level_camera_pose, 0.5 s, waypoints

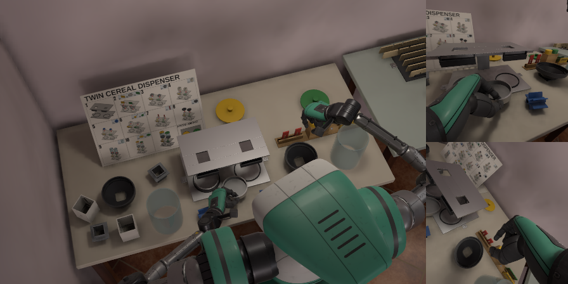R 298 1453 900, 1 100 -1, -66 1 75, 7, tips 15 31 124, 15 63 126, 7 44 74, -10 41 66, -22 39 59. L 46 1661 737, 59 74 31, 27 19 -95, 0, tips 17 -40 124, 17 -52 125, 6 -45 63, -10 -43 56, -22 -42 50. Base. Camera 2464, -2 86 50, 100 2 0
R575863475501600499434501575007t500500500i500500500m500500500r500500500l500500500 L512915434559574531527519405000t500500500i500500500m500500500r500500500l500500500 B500500500

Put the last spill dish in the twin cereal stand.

Ri500500499 L523917452559575531528517405000t504477490i505524488
